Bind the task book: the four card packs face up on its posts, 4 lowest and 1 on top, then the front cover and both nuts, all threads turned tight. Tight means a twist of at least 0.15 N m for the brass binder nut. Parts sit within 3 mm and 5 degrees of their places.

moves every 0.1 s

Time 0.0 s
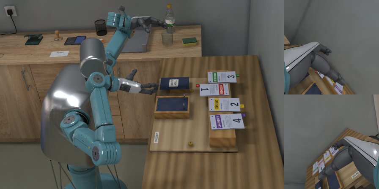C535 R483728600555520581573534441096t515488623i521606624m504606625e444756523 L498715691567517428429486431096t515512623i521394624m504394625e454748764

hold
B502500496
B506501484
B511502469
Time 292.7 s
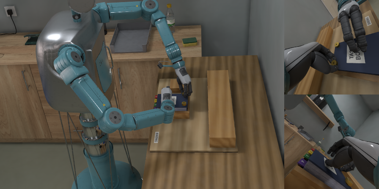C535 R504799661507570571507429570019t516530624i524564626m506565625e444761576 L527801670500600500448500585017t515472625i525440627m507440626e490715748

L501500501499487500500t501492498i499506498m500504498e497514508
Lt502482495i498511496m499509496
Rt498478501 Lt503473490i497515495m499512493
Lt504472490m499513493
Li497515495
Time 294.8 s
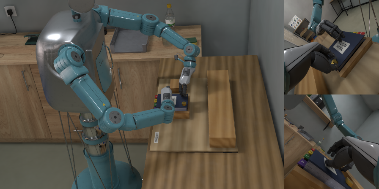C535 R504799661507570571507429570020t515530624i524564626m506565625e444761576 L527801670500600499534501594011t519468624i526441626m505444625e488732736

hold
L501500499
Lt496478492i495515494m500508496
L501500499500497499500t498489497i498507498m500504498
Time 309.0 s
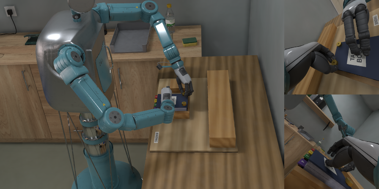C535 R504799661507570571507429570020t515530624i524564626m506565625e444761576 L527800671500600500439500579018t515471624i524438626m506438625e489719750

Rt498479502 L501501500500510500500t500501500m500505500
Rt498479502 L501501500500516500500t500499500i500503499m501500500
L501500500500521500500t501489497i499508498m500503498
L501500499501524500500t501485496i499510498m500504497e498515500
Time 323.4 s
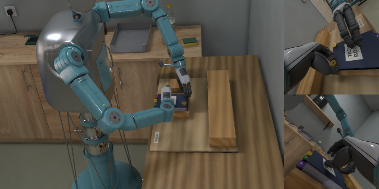C535 R504797661507571570507429570023t515527625i524564626m506565625e444761575 L526800670500600500459500591031t515476624i524430626m506430625e491709744

R500500500t500502500
R500505500 L501500500
R500509500t500501500 L502500501t500497500i500504500m500503500
R500509500 L502500501t500495500i500506500m500505500e499506505
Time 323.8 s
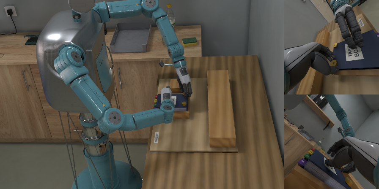C535 R504799661507570571507429570018t516531624i524564626m506565625e444761576 L527800670500600500459500591029t515475624i524432626m506431625e491710744

R500508501 Lm500505500e500505502
R500506501t499496501 Lt500496500i500506500m500505500
Rt499493502 Lt500496500i500506500m500505500
Rt499492502 Lt500499500i500506500m500505500
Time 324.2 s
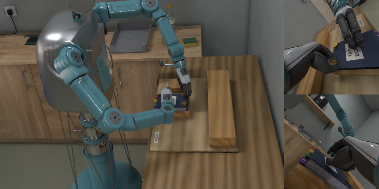C535 R504800661507570571507429570015t516535623i524564626m506565625e444762577 L527800670500600500459500591018t516471625i524438626m506437625e491711745

Rt499490502 Lt500501500i499501500m500505500
Rt498489502 L501501500500505500500m500505500
Rt498488502 L501501500500511500500t500491498i499506498m500503498
Rt498487502 L501501500500520500500t501481495i499510497m499505497e494536511
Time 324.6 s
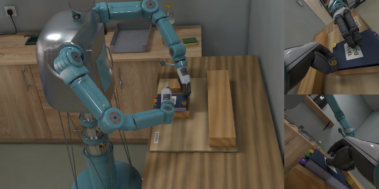C535 R504799661507570571507429570016t516534623i524564626m506565625e444762577 L527800670500600500469500595016t516471624i524440626m507441625e490715746

Rt498486502 L501501500500528500500t501478493i498512496m499506496
Rt498486502 L501500500499531500500
Rt498485503 L500500499500532500500
L500500498500532500500t500482494i498513495
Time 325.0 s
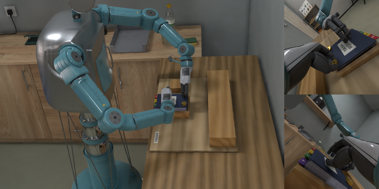C535 R504799661507570571507429570017t516533623i524564626m506565625e444762577 L527800670500600500512500599013t518469624i524438626m506443623e488728744

Rt498484503 L499500498500530500500t499479493i498515495m500504498
Rt498484502 L499500498500519499500t498477491i498517494m500505498
Rt498483502 Lt497474490i497517494m500506498
Rt497482502 Li497516494
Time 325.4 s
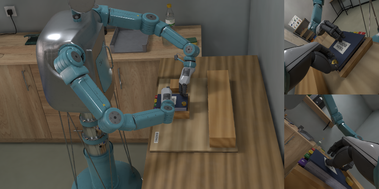C535 R504799661507570571507429570018t516532624i524564626m506565625e444762577 L527800670500600499534501594012t519469624i525440626m505444624e488731736

L500500499
Rt497482502 Lt496474489
Rt497481502
Lt497476490i496515494
R499503499t497480502 L499500499500497500500t497488497i498507498m500503499
R499497499 L497500500500493500500t500501500i501500500m500500499
R500495498t498480502 L497501500501481500500t500501500i501499500m500499500e501491522
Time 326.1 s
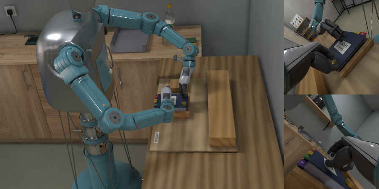C535 R504798661507570571507429570023t514527624i524564626m506565625e444761576 L527800670500600499529501596013t519470624i525440626m505443624e488731739

L498501500502467500500t500501500i500498500m500498500
Rt499488501 L498500500501463500500t501501500i500497500m500497501e502475525
Rt499491501 L499500500499468500500t501502500i500496500m500497500
Rt500493501 L499501500499473500500t499507500i500491500m501490501e504469504
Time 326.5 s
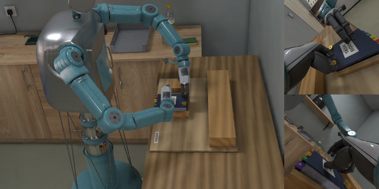C535 R504796661507570571507429570029t514521626i524564626m506565625e444761575 L526800670500600500484500599019t519472625i525437626m505440624e489722748

Rt500495501 L500501500500476500500t497507500i499493500m501488501
Rt500496500 L500499500500478500500t497503500m501491501e505467488
Rt500497500 L499500500500481500500m501497500e502481493
Rt500498500 L499500500499484501500t498498500
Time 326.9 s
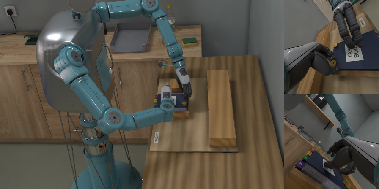C535 R504797661507571571507429570027t514523626i524564626m506565625e444761575 L526801670500600501454500589033t517477625i524430626m506429625e491710745

Rt501499500
Rt501500500 L501500500500497500500
Rt501501500
Rt501501500 L500500500
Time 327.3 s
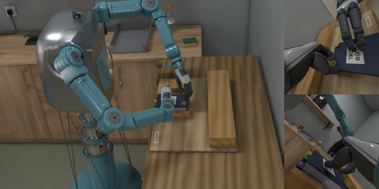C535 R504797661507571570507429570026t514524625i524564626m506565625e444761575 L526801670500600500447500585031t515476625i524430626m506430625e490711745

Rt501502499
Rt501502499
Rt501502499
R500503500t500502500 L501500501
R500507500t500502500 L502500502t500498500i499504499m500501500e499504504
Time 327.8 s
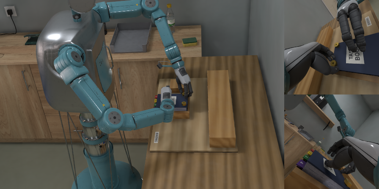C535 R504798661507571570507429570023t515527624i524564626m506565625e444761576 L526801670500600500447500585031t515476625i524430626m506430625e490711745

R500508500 Lt500494500i499507499m500504500
R500508500
Lt500495500i500505500m500504500
R500505501t499494502 Lt500495500i500504500m500505500
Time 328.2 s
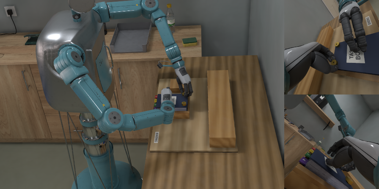C535 R504800661507571571507429570015t516534623i524564626m506565625e444762577 L526800671500600500447500585021t515471625i523437625m506434625e490712746

Rt499492502 Li500504500
Rt499491502 Lt500501500i500499500m500505500
Rt498489502 Li500499500m500505500
Rt498488503 Lt500494498i500502499m500501499
Rt498487503 Lt501485496i499508498m500504498
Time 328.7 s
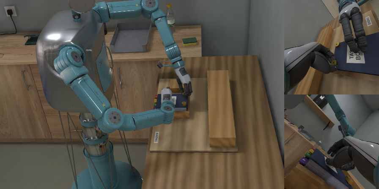C535 R504800661507570571507429570015t516534623i524564626m506565625e444762577 L526800670500600500447500585017t515470625i524438625m506438625e490712746

Rt498486503 Lt501483495m500505497
Rt498485503 Lt501484495i499508498m500507497
Rt498484502 L501500500500501500500t502481494i498510497m499509496
Rt498484502 L501500500500506500500e500501501
Rt498483502 L501500500500511500500
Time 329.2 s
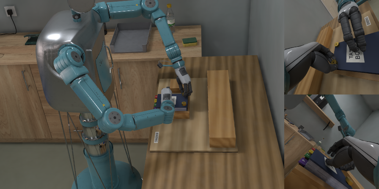C535 R504799661507570571507429570017t516533624i524564626m506565625e444762577 L526801671500600500450500587014t516468624i524439625m506439625e490712746

Rt498482502 L502500500500515500500
L502500499500518500500
Rt498481503 L501500499500519500500t499478492i499511496
L501500499500520500500t498475490i498513495m500508496
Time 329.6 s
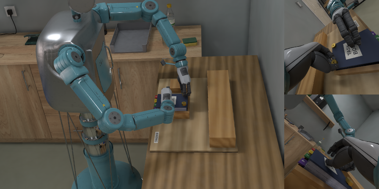C535 R504799661507570571507429570018t515532623i524564626m506565625e444762577 L527801671500600500472500596014t519468624i523439625m506440624e489718748

Rt498481503 L501500499500520500500t498473489i498514495m500510496
Rt498480502 L501500499500519500500t497473489m500509496
L501500499500519499500
Rt497479502 L501500499500518499500t495474489
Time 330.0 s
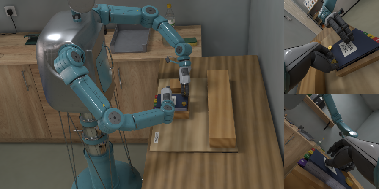C535 R504799661507570571507429570019t516531624i524564626m506565625e444762577 L527801671500600500498500600013t520467624i524439625m506440624e488726746

L501500499500514500500
Rt497479502 L501500499500509500500
R501500500500500500500t497478502 L501501500500497500500t492474489
hold
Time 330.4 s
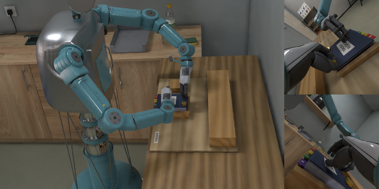C535 R504798661507570571507429570021t515529625i524564626m506565625e444762576 L527801671500600500508500600013t521467624i524438625m505440624e488728745

L501500500
Rt498483500
Lt491475489
Rt498484500 L501500499501499500500t495484495i499509497m500505498
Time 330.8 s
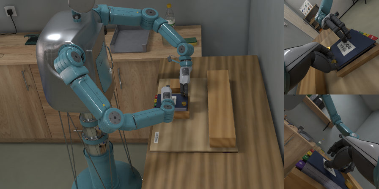C535 R504798662507570571507428569025t515525625i524564626m506565625e444762577 L526801671500600500505500600013t520467624i524438625m505440624e488728745

Rt497485501 L500500499501494499500t499497500i500502500m500501500
Rt498487501 L500500499501488499500t500501500i500499500m500499500
L500501499500481500500t500501500i500498500m500498500e503481507
Rt497488501 L500501499500476500500t500501499i499497500m500498500
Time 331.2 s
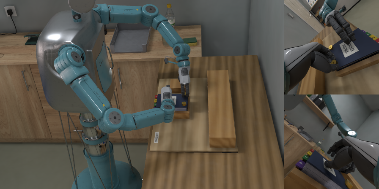C535 R504798662507570571507428569025t515525624i524564626m506565625e444762576 L526801670500600500484500599017t520470625i524437626m505438625e489724747

Rt497489502 L500501500500474500500t500501499i500497500m500497500
L500500500500476500500t499507499i500493500m500493500
Rt498490502 L500500500500480500500t497507500i500495500e504473487
Rt498490501 L500500500500485501500t496505501m501495501
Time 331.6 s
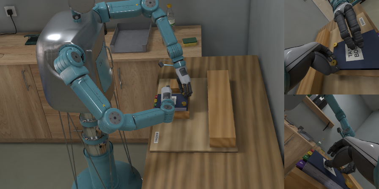C535 R504798661507570571507428569023t515527625i524564626m506565625e444762576 L526801670501600501455499589029t518476624i524431626m505432625e491710744

L500500500499491501500
Rt497490501 Lt498500500
hold
Rt497491500
hold
Rt498491500
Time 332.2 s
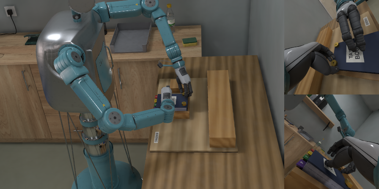C535 R504798661507570571507429570023t515527624i524564626m506565625e444762576 L526800670500600500450500587031t516476624i524431626m506431626e491710745

Rt498492501 Lt499498500i500503500m500503500
R500504499 Lt499495500i500506500m500505500
R500505499t498493501 L502501500i500506500m500506500
Lt500495500i500506500m500506500e499503503
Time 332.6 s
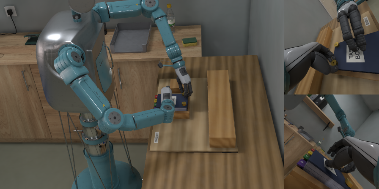C535 R504798661507570571507428570022t515528624i524564626m506565625e444762576 L527801670500600500450500587021t515472624i524436626m506436626e491710745

R501505499t498493501 Lt500496500i500506500m500506500
Lt500496500i500506500m500506500
Lt500501500i500501499m500506499
Lt501492498i499506498m500504498
Lt502482494i498510496m500507496
L500500501t502478492i498512496m499508495
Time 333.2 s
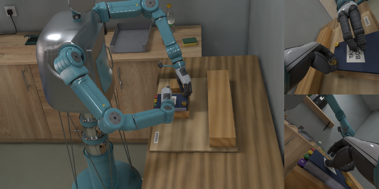C535 R504799661507570571507429570020t515530624i524564626m506565625e444762577 L527801670500600500450500587014t515469624i524440626m507441625e491711745

Lt502481494i498510497
Li498511496m499509496
hold
Lm500508497
L501499500
hold
Rt497492502
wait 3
L501499501500505500500e500501501
